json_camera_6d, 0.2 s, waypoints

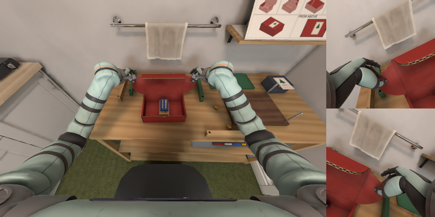R 154 -150 583, -31 35 88, 16 -90 41, 20, tips 14 37 103, 19 91 103, 4 49 102. L -152 -145 579, 30 35 89, 19 89 -41, 20, tips 14 -38 103, 19 -92 103, 4 -50 102. Base. Head 0 50. Camera 584, 0 -57 -82
{"right": {"position": [0.154, -0.150, 0.583], "rotation": [-0.938, -0.265, -0.223, 0.155, -0.897, 0.414], "gripper": 0.020, "thumb": [0.014, 0.037, 0.103], "index": [0.019, 0.091, 0.103], "middle": [0.004, 0.049, 0.102]}, "left": {"position": [-0.152, -0.145, 0.579], "rotation": [0.934, -0.295, -0.201, 0.192, 0.890, -0.413], "gripper": 0.020, "thumb": [0.014, -0.038, 0.103], "index": [0.019, -0.092, 0.103], "middle": [0.004, -0.050, 0.102]}, "base": [0.000, 0.000, 0.000], "head": [0.002, 0.874]}

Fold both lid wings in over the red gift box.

{"right": {"position": [0.151, -0.133, 0.571], "rotation": [-0.914, -0.376, -0.155, 0.290, -0.870, 0.398], "gripper": 0.005, "thumb": [0.014, 0.045, 0.099], "index": [0.019, 0.091, 0.102], "middle": [0.004, 0.044, 0.100]}, "left": {"position": [-0.148, -0.129, 0.568], "rotation": [0.905, -0.405, -0.126, 0.333, 0.862, -0.383], "gripper": 0.004, "thumb": [0.015, -0.044, 0.100], "index": [0.019, -0.092, 0.102], "middle": [0.003, -0.045, 0.100]}, "base": [0.000, 0.000, -0.001], "head": [0.001, 0.874]}
